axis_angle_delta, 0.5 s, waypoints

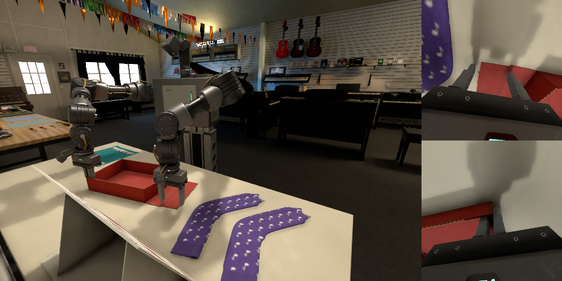R 597 -184 841, 0 0 -100, 4 -100 0, 9. L 579 213 829, 0 -3 -100, 3 -100 3, 70. Base. Camera 1098 591 1254, -88 -37 -30, -38 92 -2

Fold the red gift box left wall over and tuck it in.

right position: 0.0 -0.1 -0.6; rotation: 0.96 0.25 -0.09 0.4; gripper: 0.0
left position: 0.1 -0.6 -1.2; rotation: 0.33 0.90 0.29 0.1
base: 0.0 0.0 0.0
